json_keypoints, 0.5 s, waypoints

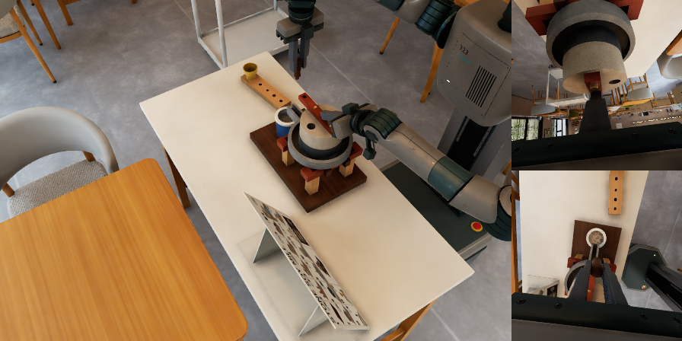R 576 -280 362, 0 -1 -100, -100 -3 0, 23. L 580 -119 292, 1 -82 -57, 100 1 1, 0. Base. Camera 1174 585 1258, -27 -53 -81, -87 49 -4
{"right": {"points": [575.3, -279.2, 482.4, 597.2, -279.6, 362.4, 553.9, -280.7, 362.3]}, "left": {"points": [578.3, -20.4, 361.1, 589.8, -118.5, 292.2, 569.8, -118.7, 292.1]}, "base": [0.0, 0.0, 0.000]}

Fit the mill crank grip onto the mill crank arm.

{"right": {"points": [581.7, -227.0, 463.0, 592.7, -226.8, 343.1, 571.5, -227.1, 343.0]}, "left": {"points": [578.7, -20.7, 358.0, 590.1, -118.2, 288.2, 570.1, -118.4, 288.1]}, "base": [-0.1, 0.1, 0.000]}
